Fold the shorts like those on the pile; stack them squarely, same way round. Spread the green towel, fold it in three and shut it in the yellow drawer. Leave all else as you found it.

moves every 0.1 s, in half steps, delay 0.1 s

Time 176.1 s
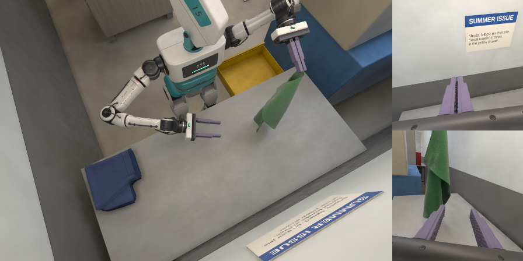C570 R527757347598520498498500400059e388750366 L599677376530533410406494466003e612698487

R530500525500508500500 L532502504501468504500
R531498523500508500500e531534483 L532502504501468504500
R532498520502508499500 L533502506501468504500
R530498519501508498500 L533502506502468506500
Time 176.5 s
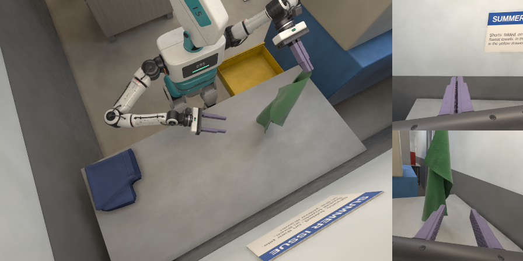C570 R534757353598519492492500400059e393751362 L606677377548535420417491446003e609693484

R530498519499510498500 L531502506502470506500
R530498519499510498500 L531502506501470504500
R530498521499508498500 L533504506501468504500
R530498521500508500500 L531504506499468504500e483482469
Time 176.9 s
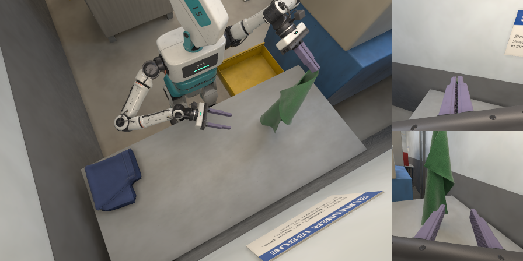C570 R541756358597518485485500401059e402762359 L614678378566539435434488426003e605687480

R536498526500508500500 L524506506500472506500
R541498530499508498500 L520508505500476508500
R545498536499508498500 L514512505499478511500
R548496539500508500500 L507516502497482511500
